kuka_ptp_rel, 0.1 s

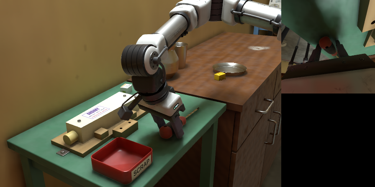R joints 18 101 -100 114 -77 101 -165, 577 182 796, -9 -41 -91, 98 -20 -1, 48. Torso joints 534. Base. Camera 243 770 1179, 54 -75 -39, -82 -57 -3

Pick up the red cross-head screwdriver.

PTP_REL {A1 0.67, A2 0.06, A3 0.01, A4 0.55, A5 -0.10, A6 -0.06, A7 -0.10}
GRIP(8.3)
